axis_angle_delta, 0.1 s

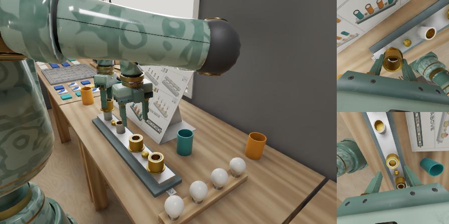R 354 -168 949, 1 0 -100, 94 -35 1, 61. L 425 68 905, -15 -8 -99, -86 -49 17, 47. Base. Camera -55 -611 1298, 70 53 -48, 61 -79 2

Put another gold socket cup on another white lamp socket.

right position: 0.0 0.1 0.0
left position: -0.4 -0.1 -0.4; rotation: 0.21 -0.98 0.00 1.1; gripper: 3.7
base: 0.0 0.0 0.0
